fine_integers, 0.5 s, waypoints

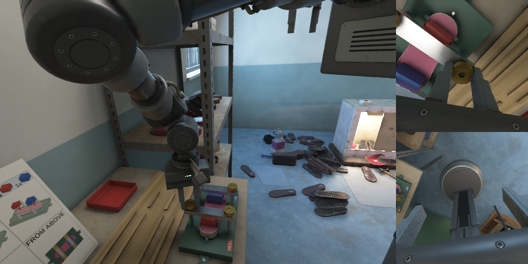R 377 -88 537, 0 0 -100, 0 -100 0, 110. L 255 466 101, 0 0 -100, 31 95 0, 27. Base. Camera -138 632 488, 82 -43 -38, -48 -87 -6
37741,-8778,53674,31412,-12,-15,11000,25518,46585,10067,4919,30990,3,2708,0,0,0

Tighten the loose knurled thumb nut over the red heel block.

37702,-8829,53686,31420,-17,-4,11000,25414,46535,10137,21511,22856,-27,1894,-4,0,4
